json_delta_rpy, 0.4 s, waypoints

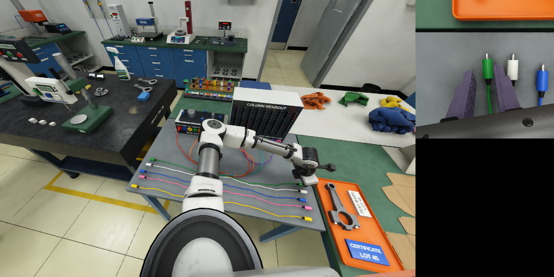R 507 -486 49, -1 -41 -91, -100 4 -1, 24. Base. Camera 249 -6 677, 67 -5 -74, -8 -100 0

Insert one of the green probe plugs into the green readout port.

{"arm": {"position": {"x": -1.3, "y": -6.4, "z": -32.4}, "rotation": {"roll": -0.4, "pitch": 0.1, "yaw": -8.9}}}
